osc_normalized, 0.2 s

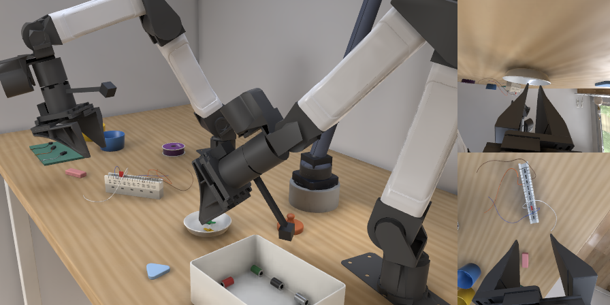R 378 -259 94, -19 14 -97, 68 74 -3, 60. L 244 23 31, 46 -63 -63, 84 55 6, 20. Camera 547 717 420, -42 -84 -33, -90 44 0

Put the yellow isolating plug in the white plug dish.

[0.000, 0.000, 0.000, 0.000, 0.000, 0.000, -0.59, -0.017, 0.026, 0.017, 0.023, 0.015, -0.001, 0.30]
